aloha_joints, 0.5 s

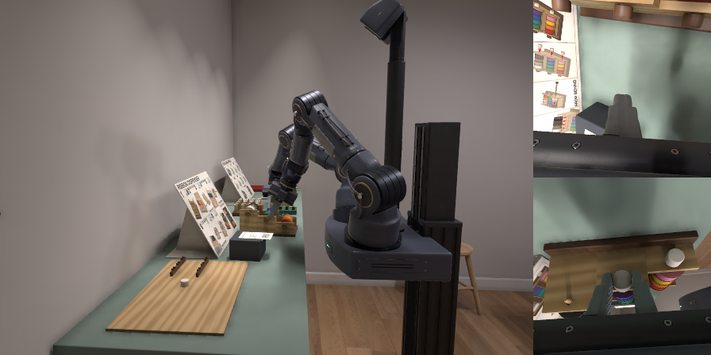R joints 31 55 -47 66 48 98 18, 387 -492 86, 6 71 -70, -100 8 0, 23. L joints -54 63 12 89 -62 51 13, 375 -216 118, 45 -1 -89, -89 3 -45, 0. Torso joints 540. Base. Camera 294 1159 444, 7 -99 -13, -100 -7 0
[-0.943, 1.101, 0.202, 1.551, -1.077, 0.890, 0.225, 0.00, 0.546, 0.958, -0.826, 1.148, 0.841, 1.707, 0.315, 0.21, 0.540, 0.000, 0.000, 0.000]

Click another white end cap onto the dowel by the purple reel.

[-0.976, 1.325, 0.172, 1.285, -1.125, 0.865, 0.170, 0.00, 0.550, 0.976, -0.818, 1.149, 0.845, 1.682, 0.308, 0.00, 0.540, 0.000, 0.000, 0.000]
